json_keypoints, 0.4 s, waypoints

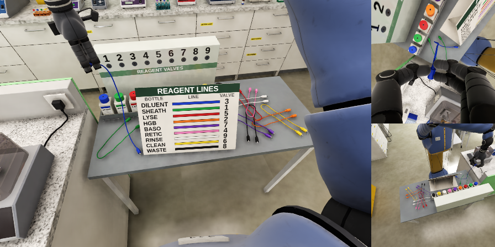R 740 158 1166, 3 -2 -100, -94 -35 -2, 5, tips 0 -16 158, 15 10 160, -15 11 160. Base. Camera 132 -22 1508, 62 -16 -77, -25 -97 0
{"arm": {"points": [735.7, 160.6, 1285.8, 751.4, 162.1, 1166.2, 728.2, 153.6, 1165.6], "thumb": [0.0, -16.5, 158.4], "index": [15.2, 10.0, 159.6], "middle": [-15.2, 11.4, 159.9]}, "base": [0.0, 0.0, 0.000]}

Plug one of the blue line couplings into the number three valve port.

{"arm": {"points": [740.6, 161.4, 1352.7, 754.3, 157.6, 1233.1, 734.3, 158.6, 1232.4], "thumb": [0.0, -5.1, 151.9], "index": [15.2, 1.1, 154.3], "middle": [-15.2, 1.6, 154.5]}, "base": [-0.1, 0.2, 0.000]}
